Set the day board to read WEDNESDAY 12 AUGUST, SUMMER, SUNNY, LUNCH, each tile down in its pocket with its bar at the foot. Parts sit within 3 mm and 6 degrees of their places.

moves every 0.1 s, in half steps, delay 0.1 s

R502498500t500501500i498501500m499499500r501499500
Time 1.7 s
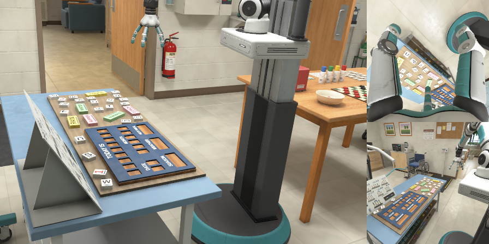C522 R460593775500600500532500405158t500410647i585472647m553573647r447573647l415472647e528470731

Rt500503500i495502501m497496501r503496501
Rt500516505i485505505m491487505r509487505
Rt500517505i485505504m491487504r509487504
Rt500515504i485505504m491487504r509487504
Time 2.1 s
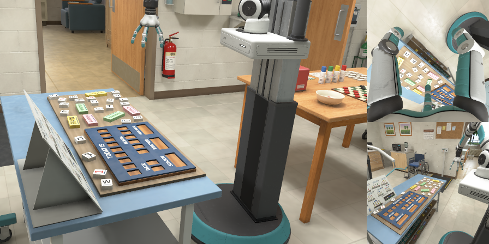C522 R460593775500600500532500405139t500423651i574476650m546563650r454563650l415472647e528470731

Rt500508501i485505502m492489502r508489502
R504498498t500505500i485505502m493491501r507491501
Rt500505500i485505501m495493500r505493500
Rt500506500i485505500m496495500r504495500
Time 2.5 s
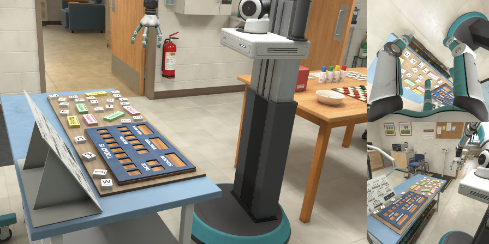C522 R460594775500600500532500405115t500432652i558481653m538552652r462552652l415472647e528470731

Rt500506499i485505499m496495499r504495499
Rt500506499i485505499m497496499r503496499
Rt500507498i485505498m497496499r503496499
Rt500509498i486505497m497496499r503496499
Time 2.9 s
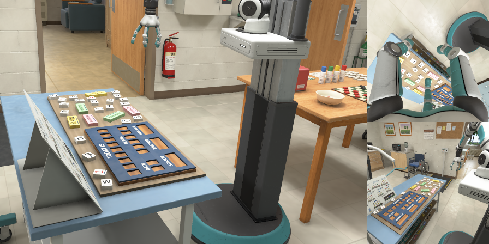C522 R460594775500600500532500405100t500440651i540487652m533546651r467546651l415472647e528470731

Rt500509497i486505496m497496499r503496499
Rt500509497i486504495m497496498r503496498
Ri486504495m498497498r502497498
R506494498i487504494m498497498r502497498
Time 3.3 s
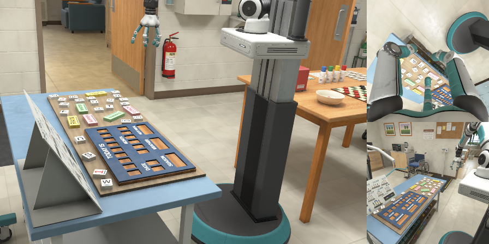C522 R460594775500600500532500405084t500452647i523493647m530541649r470541649l415472647e528470731

Ri487504493m498497498r502497498
Ri488504493m498497498r502497498
Ri488504492
Ri489504492
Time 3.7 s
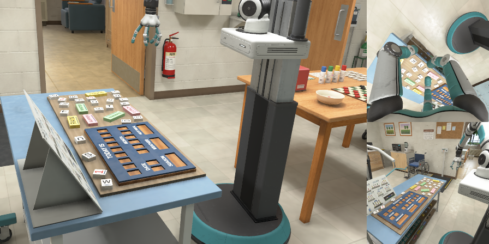C522 R460593775500600500532500405076t500453647i506498638m527537647r473537647l415472647e529469731

R502500500i489504491
R502506500i490503491e500508500
R502516498i490503490e500518500
R504528498i491503490e502530500
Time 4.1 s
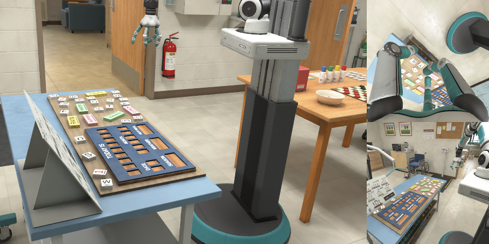C522 R460595775500600500532500405076t500453647i493502627m527537647r473537647l415472647e528471731

R504540498i491503489e500540500
R502550500i492503489e498546502
R502548500i493502489e496546502
R502542500i494502489e500542500
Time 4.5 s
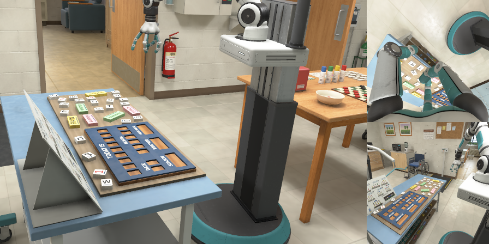C522 R460604775500600500532500405076t500453647i484505616m527537647r473537647l415472647e528478731

R502538498i496501491e502540500
R504538498i498501492e500540500
R504536500i499500494e502538500
R502536500i500500494e502540500
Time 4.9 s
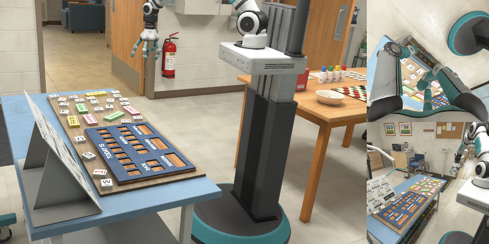C522 R460613775500600500532500405076t500453647i479507605m527537647r473537647l415472647e528487731

R502538498i500500495e500542500
R502538498i500500495e500542500
R502540500i500500495e500542500
R502538500i500500495e502540500
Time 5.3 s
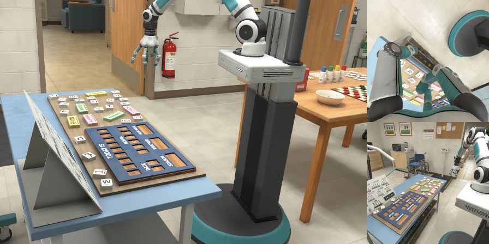C522 R460622775500600500532500405076t500453647i479507598m527537647r473537647l415472647e528496731

R504538500i501500496e500540500
R504536498e502538500
R502536498e502540500
R502530498e504538498
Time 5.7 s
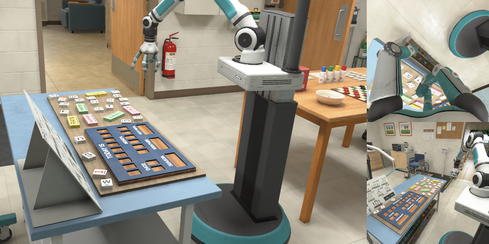C522 R460630775500600500532500405076t500453647i480507593m527537647r473537647l415472647e528505731

R502518500e504528498
hold
hold
hold
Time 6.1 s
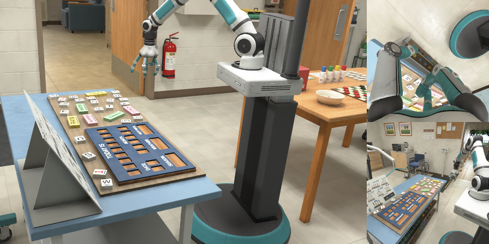C522 R460634775500600500532500405076t500453647i480507593m527537647r473537647l415472647e529510731

hold
hold
Rm495493501r505493501l500500499
Rm496495502r504495502l514505505
Rm496494502r504494502l515505505
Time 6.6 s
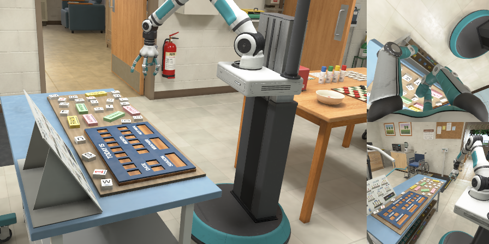C522 R460634775500600500532500405069t500453647i480507593m524533648r476533648l417473647e529510731

Rm495493500r505493500l515505504
Rm494492499r506492499l515505503
Rm494491498r506491498l515505502
Rl515505502
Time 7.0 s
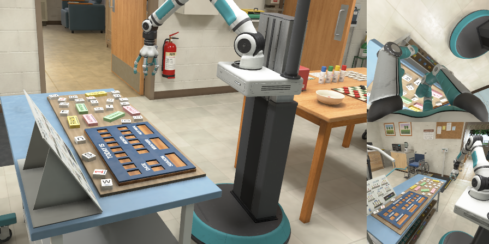C522 R460634775500600500532500405056t500453647i480507593m518525648r482525648l437480653e529510731

Rl515505501
Rl515505500
Rl515505499
Rl515505498
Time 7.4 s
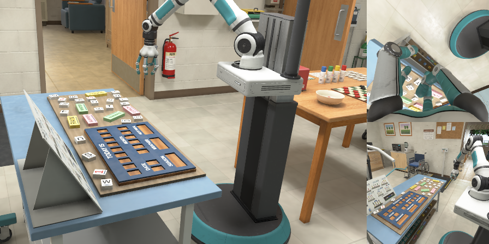C522 R460634775500600500532500405051t500453647i480507593m516521647r484521647l453485653e529510731

Rl515505497
Rl514505497
Rl514505496 B506504500
Rl514504495 B517510500
